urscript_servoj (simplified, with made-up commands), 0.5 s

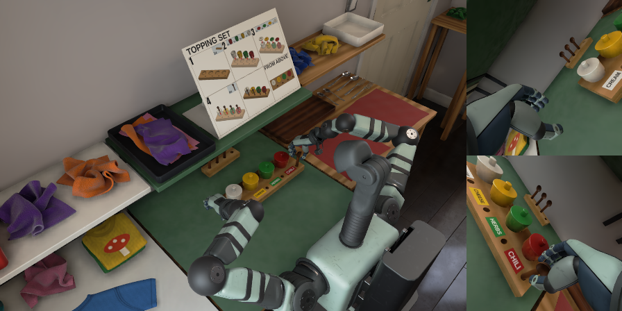R joints 145 67 58 117 64 -7 -53, 473 -280 84, 3 5 -100, 96 28 4, 27, tips 12 20 104, 18 59 105, 3 59 105, -11 60 102. L joints 149 48 70 136 72 7 -7, 447 168 134, 25 -3 -97, -96 9 -26, 45, tips 13 -11 105, 18 -68 105, 3 -68 105, -10 -69 102. Torso joints 503. Base. Camera -198 677 1165, 54 -49 -69, -68 -74 -1
right: servoj([2.5393, 1.1759, 1.0181, 2.0459, 1.1226, -0.1259, -0.9267])
right: rq_move(169)
right: set_thumb([0.012, 0.020, 0.104])
right: set_index([0.018, 0.059, 0.105])
right: set_middle([0.003, 0.059, 0.105])
right: set_ring([-0.011, 0.060, 0.102])
left: servoj([2.6032, 0.8351, 1.2188, 2.3727, 1.2561, 0.1174, -0.1243])
left: rq_move(114)
left: set_thumb([0.013, -0.011, 0.105])
left: set_index([0.018, -0.068, 0.105])
left: set_middle([0.003, -0.068, 0.105])
left: set_ring([-0.010, -0.069, 0.102])
set_torso([0.503])
set_base([0.000, 0.000, 0.0000])

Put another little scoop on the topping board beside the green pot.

right: servoj([2.6194, 1.1087, 1.0496, 1.9586, 1.1913, -0.2372, -0.9286])
right: rq_move(124)
right: set_thumb([0.012, 0.012, 0.104])
right: set_index([0.018, 0.067, 0.105])
right: set_middle([0.003, 0.067, 0.105])
right: set_ring([-0.011, 0.068, 0.102])
left: rq_move(115)
left: set_thumb([0.013, -0.010, 0.104])
left: set_middle([0.003, -0.069, 0.105])
set_base([0.000, 0.000, 0.0002])
